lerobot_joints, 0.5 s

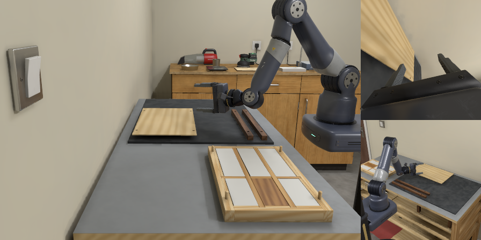R joints -16 51 103 -128 68 66, 620 -6 127, 85 -51 -9, 11 1 99, 88. Torso joints 514. Base. Camera 723 1340 409, -2 -96 -27, -100 2 1
{"j1.pos": -16.3, "j2.pos": 50.7, "j3.pos": 103.1, "j4.pos": -127.8, "j5.pos": 67.6, "j6.pos": 66.0, "grip.pos": 80, "t1.pos": 514.3, "forward.pos": 0.0, "left.pos": 0.0, "turn_left.pos": 0.0}

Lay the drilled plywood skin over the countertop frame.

{"j1.pos": -15.8, "j2.pos": 56.1, "j3.pos": 102.2, "j4.pos": -129.6, "j5.pos": 70.1, "j6.pos": 70.0, "grip.pos": 80, "t1.pos": 514.4, "forward.pos": 0.0, "left.pos": 0.1, "turn_left.pos": 0.0}
